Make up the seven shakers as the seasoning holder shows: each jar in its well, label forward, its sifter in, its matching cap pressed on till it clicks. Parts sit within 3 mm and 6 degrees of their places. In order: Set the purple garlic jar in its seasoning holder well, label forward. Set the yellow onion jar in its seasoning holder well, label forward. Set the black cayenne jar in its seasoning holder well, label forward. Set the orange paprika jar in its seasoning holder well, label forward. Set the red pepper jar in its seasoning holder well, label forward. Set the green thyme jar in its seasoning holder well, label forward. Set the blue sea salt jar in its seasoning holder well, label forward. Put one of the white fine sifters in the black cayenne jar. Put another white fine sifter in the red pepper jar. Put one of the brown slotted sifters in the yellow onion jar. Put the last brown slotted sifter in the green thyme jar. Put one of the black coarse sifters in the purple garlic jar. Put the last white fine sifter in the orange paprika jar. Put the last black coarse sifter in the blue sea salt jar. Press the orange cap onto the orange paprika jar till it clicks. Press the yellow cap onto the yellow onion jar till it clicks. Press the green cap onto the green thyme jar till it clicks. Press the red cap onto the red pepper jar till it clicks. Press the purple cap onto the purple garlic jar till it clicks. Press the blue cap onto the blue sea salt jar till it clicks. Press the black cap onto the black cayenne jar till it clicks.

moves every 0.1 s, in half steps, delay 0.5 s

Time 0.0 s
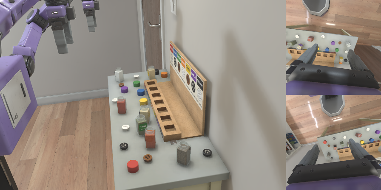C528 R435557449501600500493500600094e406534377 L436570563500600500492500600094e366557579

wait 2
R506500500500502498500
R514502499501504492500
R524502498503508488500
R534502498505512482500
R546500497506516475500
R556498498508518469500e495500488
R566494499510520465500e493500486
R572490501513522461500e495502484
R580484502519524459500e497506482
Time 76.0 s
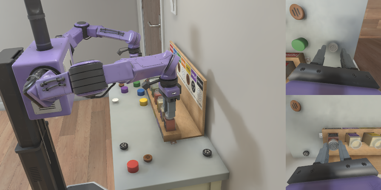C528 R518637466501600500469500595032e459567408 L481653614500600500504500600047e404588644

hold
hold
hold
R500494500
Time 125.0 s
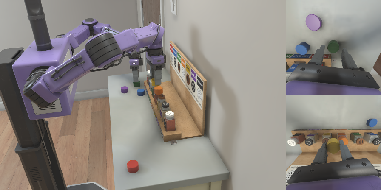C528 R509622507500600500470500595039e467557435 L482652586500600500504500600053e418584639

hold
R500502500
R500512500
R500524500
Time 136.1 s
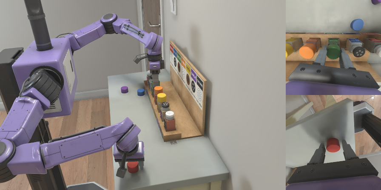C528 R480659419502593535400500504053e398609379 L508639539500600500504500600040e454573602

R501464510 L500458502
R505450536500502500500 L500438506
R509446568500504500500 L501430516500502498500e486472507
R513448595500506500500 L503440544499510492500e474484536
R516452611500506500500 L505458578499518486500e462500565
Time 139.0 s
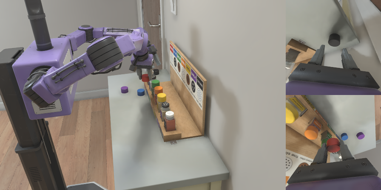C528 R497625535510594533404500529040e468559437 L513650624538586466567500574054e409594643

R516514587502506498500
R512520557
R508516528502502498500
hold
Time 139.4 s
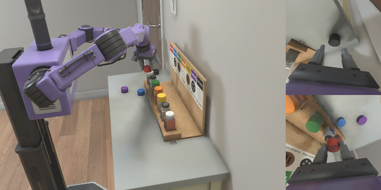C528 R500623557511594533406500534040e470560460 L513649624538586466567500574054e409594643

hold
hold
hold
R502512500
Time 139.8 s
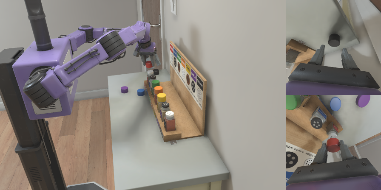C528 R503626575513594532407500537040e467566478 L513650624538586466567500574054e409594643

R502526498
R500532498
R500530498
R500528498
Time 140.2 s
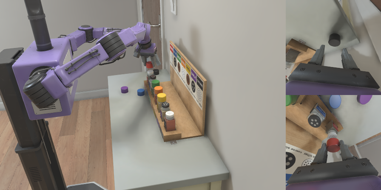C528 R503627576514593533407500538040e467567479 L513649624538586466567500574054e409594643

R500530498
R500530500
R500530500
R500528502
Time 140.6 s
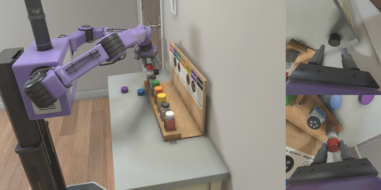C528 R503630576514593533407500538040e467568479 L513650624538586466567500574054e409594643

R500526502
R500526502
R502532502498500502500
R502536504
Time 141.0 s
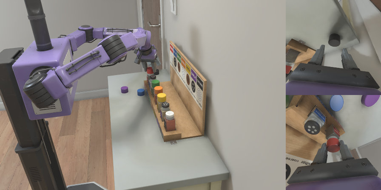C528 R503635576514593533407500538040e468570480 L513650624538586466567500574054e409594643

R502538504
hold
hold
R500524500e504514500
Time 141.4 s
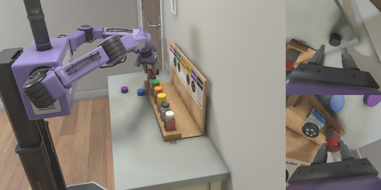C528 R504638576515593534407501538040e468571480 L513649624539586466567500574054e409594643

R500510498
R498496498
R498486498
R498484498
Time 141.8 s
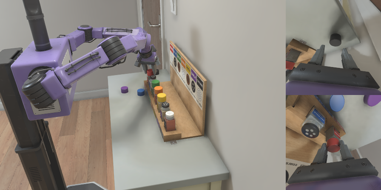C528 R504638576514593535408500538040e468572480 L512649624539586466567499574054e409594643

hold
hold
hold
hold
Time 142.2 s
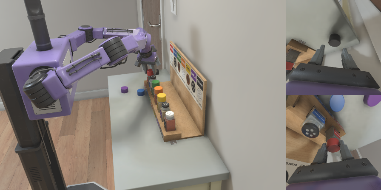C528 R504638576514593534407500538040e469572479 L513650624538586466567500574054e409594643

hold
hold
R500506498
R500512498
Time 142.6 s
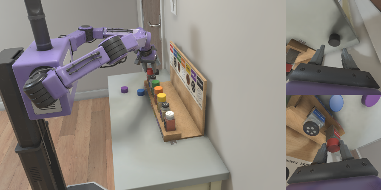C528 R503636576513593533407500538040e468571480 L513649624538586466567500574054e409594643

R500514498
R500508498500500500514
R500504498
hold
hold
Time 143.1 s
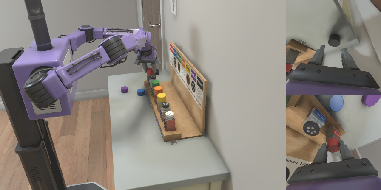C528 R503636576513593533407500538040e468571480 L513649624538586466567500574054e409594643

R500496500
R498478500
R498458500
R494438498
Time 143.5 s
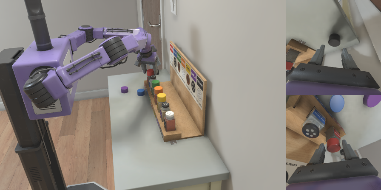C528 R504638576513593533407500538054e468572480 L513649624538586466567500574054e409594643

R484434497498496500500
R453452493494488502500e495474488
R421480488490478503500e497476484
R397512483486472505500e497482486
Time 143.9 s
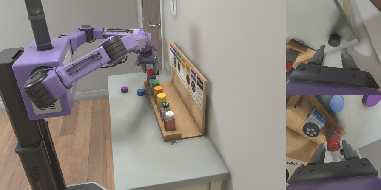C528 R503636576513593533407500538054e468571480 L513650624538586466567500574054e409594643

R384534482484470505500e495486492
R384554482484470503500e498496500
R391568484486472503500
R409582484488476503500
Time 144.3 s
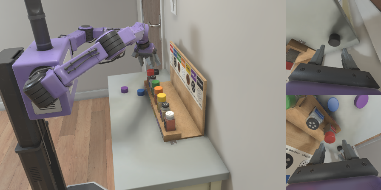C528 R498626575511594532406500534054e467566478 L513649624538586466567500574054e409594643

R427588487490480503500
R453580491
R476562496496494500500e505526514
R492536499e505520508
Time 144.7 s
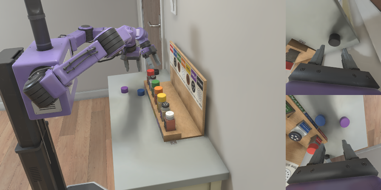C528 R478633572504597524401501516054e466563476 L513649624538586466567500574054e409594643

hold
hold
hold
R500524500
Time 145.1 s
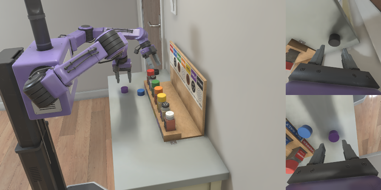C528 R466648570501598519400500505054e466566480 L513650624538586466567500574054e409594643

R500546500500498500500
R500550500
R502534500
R500518500
hold
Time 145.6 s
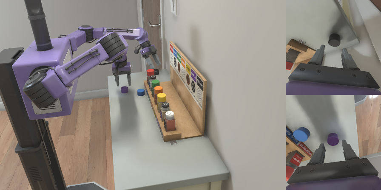C528 R465651570501598519400500505054e466568481 L513650624538586466567500574054e409594643

hold
R500498500500500500460
R500498500500500500460
R500498500500500500460
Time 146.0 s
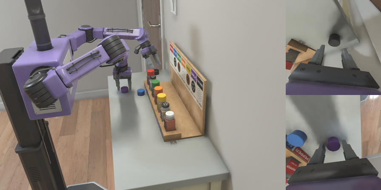C528 R465658570501598519400500504054e467571482 L513650624538586466567500574054e409594643

R500500498500500500490
R500496498500500500490
R502482498500500500490
R503462492500502500500
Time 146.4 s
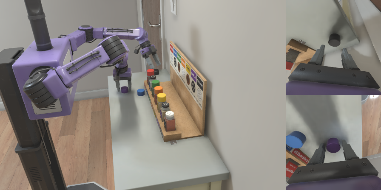C528 R465659570501598519400500504046e467572483 L513649624538586466567500574054e409594643

R516444471500504500500e507470461
R530434446500506500500e513462435
R545434423500508500500e516460415
R554438408500510500500e513460405
R557444402500512502500e509466399
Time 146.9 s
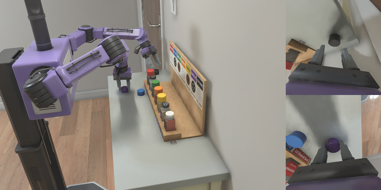C528 R465658570501598519400500504040e467571482 L513650624538586466567500574054e409594643

R559448400498512502500e503470400
R561454397498512500500e499478400
R561456395498512500500
R563460393498512500500
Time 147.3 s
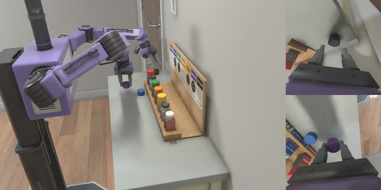C528 R470647562502598519400500507040e469565472 L513650624538586466567500574054e409594643

R563462391498512502500
R563464391498512500500e483500407
R563466393500512500500
R563470393500512500500
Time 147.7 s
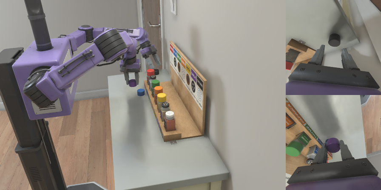C528 R481637544503598519401500515040e470559454 L513650624538586466567500574054e409594643

R565472391500514500500
R564476389498514500500e475514430
R564480389498512500500e475518434
R563490393498512500500e480524441
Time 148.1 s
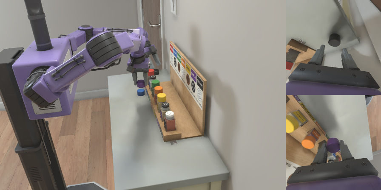C528 R492630525504598519402500522040e467557436 L513649624538586466567500574054e409594643

R559500400498512500500
R547514423498510500500
R531524450
R514520475
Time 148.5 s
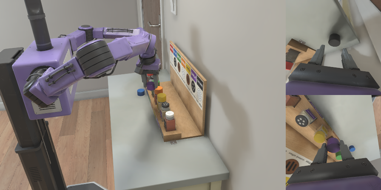C528 R503624505506598519405500530040e462558421 L513650624538586466567500574054e409594643

hold
hold
hold
hold
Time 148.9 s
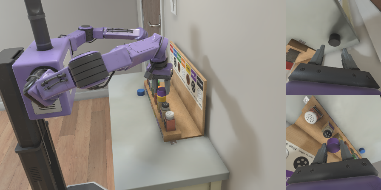C528 R514624487507598518407500537040e459562411 L513649624538586466567500574054e409594643

hold
R500514502
R500526502502502500500
R500534500
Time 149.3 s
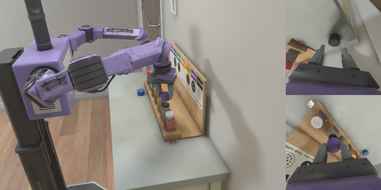C528 R516626484507598517407500537040e459564410 L513650624538586466567500574054e409594643

R500530498
R500530498
R500530500
R500530500
R500528502
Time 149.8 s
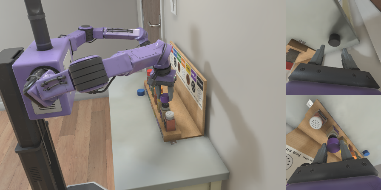C528 R516629484507598518407500538040e459564410 L513650624538586466567500574054e409594643

R500528500e508516501
R500528502
R500530500
R500536502
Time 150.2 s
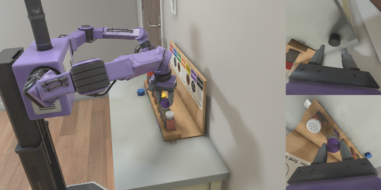C528 R516635484507598518408500538040e460566410 L513649624538586466567500574054e409594643

R500540500
R502540500
hold
hold
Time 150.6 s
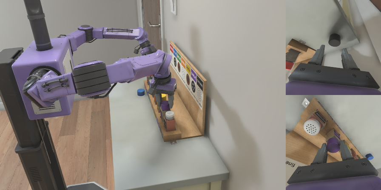C528 R516638484508598518408501538040e461568410 L513649624539586466567500574054e409594643

R500526498
R500510496
R500496496
R500484496
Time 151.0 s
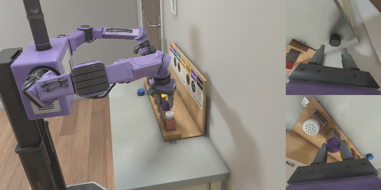C528 R516638484509598519408501538040e461568410 L512649624539586466567500574054e409594643

R498482498
hold
hold
hold
hold
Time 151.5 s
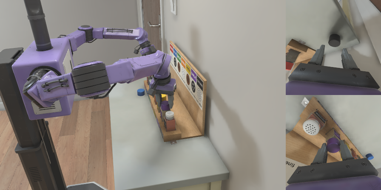C528 R516638484508598519408500538040e460568409 L513650624538586466567500574054e409594643

R500508498
R500514498
R500516500
R500510500498500500514
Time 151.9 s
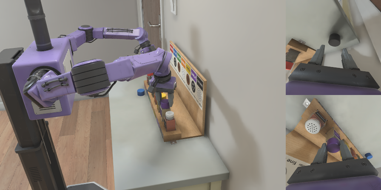C528 R516636484508598518408500538040e460567410 L513649624538586466567500574054e409594643

hold
hold
hold
R500496500
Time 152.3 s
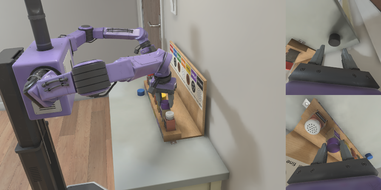C528 R516637484507598518408500538040e460567410 L513649624538586466567500574054e409594643

R498478500e498500496
R498458500
R498434502
R497422512500504500500
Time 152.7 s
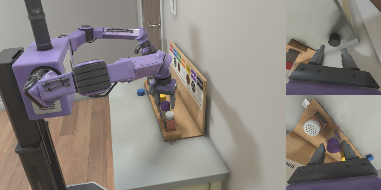C528 R516639484507598517408500538054e461567410 L513649624538586466567500574054e409594643

R487424539500512500500
R475438568500522500500
R464458593500530500500e508454560
R459476607500536500500e513456573
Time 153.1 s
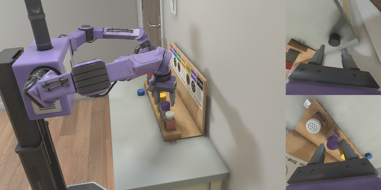C528 R516634484507598518408500538054e460567410 L513649624538586466567500574054e409594643

R458494615500538502500e514458585
R458504617500540500500e511458597
R458514615502538500500
R458520613502538500500
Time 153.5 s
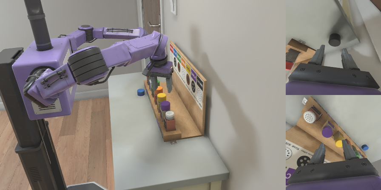C528 R513621492509598517411500546054e459559414 L513649624538586466567500574054e409594643

R458526613502538500500
R460534611500538500500e496488617
R460544609500536500500e496500617
R461552605502536500500e492510615
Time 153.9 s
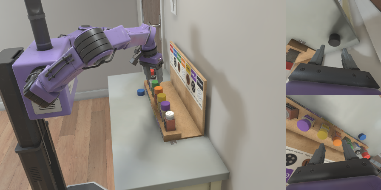C528 R506620513513598514425500567054e461551429 L513650624538586466567500574054e409593643

R463562601502534500500e488518613
R466570593502532500500e488528609
R472582580502526500500e491538597
R478588564502520498500e494544583
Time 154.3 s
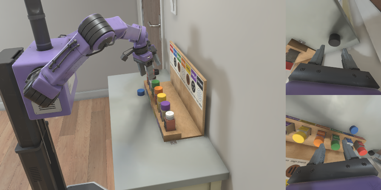C528 R498625533516598510444501583054e461546450 L513649624538586466567500574054e409594643

R487580539502512498500e500542556
R493562519e508534530
R498536504502502500500e511522509
hold
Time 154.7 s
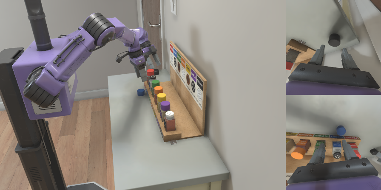C528 R491636552517598507462500593054e459549471 L513649624538586466567500574054e409594643

hold
hold
hold
R500524500e514522499
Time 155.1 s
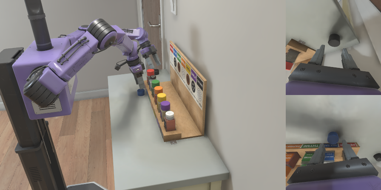C528 R489650559518598506470500595054e459557483 L513650624538586466567500574054e409594643

R502546500e520536501
R500550500e520540503
R500534500e514528501
R500518500
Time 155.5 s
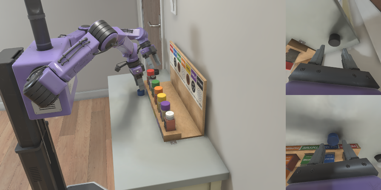C528 R489651559518598506470500595054e460558483 L513650624538586466567500574054e409594643

hold
hold
R500500500500500500460
R500500500500500500460
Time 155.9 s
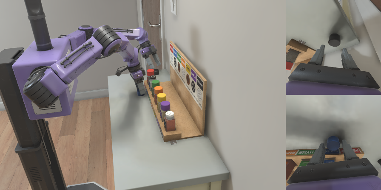C528 R489658559518598506470500595054e462563483 L513650624538586466567500574054e409594643

R500498500500500500460
R498498500500500500490
R500496498500500500490
R500482498500500500490
